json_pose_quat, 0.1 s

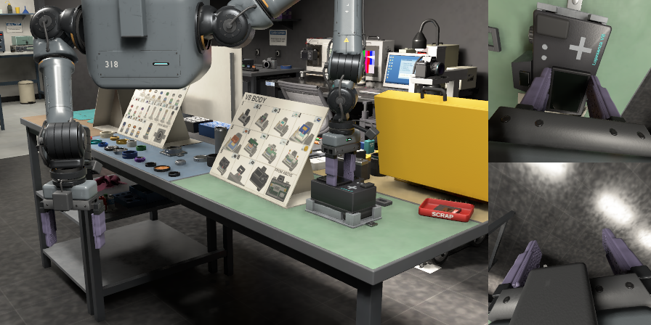R 511 -10 957, 0 0 -100, 0 -100 0, 94. L 101 529 982, 0 0 -100, 72 -70 0, 53. Base. Camera 1501 492 1393, -96 -15 -26, -15 99 -2
{"right": {"position": [0.511, -0.010, 0.957], "rotation": [0.000, -1.000, 0.000, 0.000], "gripper": 0.094}, "left": {"position": [0.101, 0.529, 0.982], "rotation": [0.000, 0.921, 0.390, -0.001], "gripper": 0.053}, "base": [0.000, 0.000, 0.000]}

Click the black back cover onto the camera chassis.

{"left": {"rotation": [0.000, 0.921, 0.390, 0.000], "gripper": 0.064}}
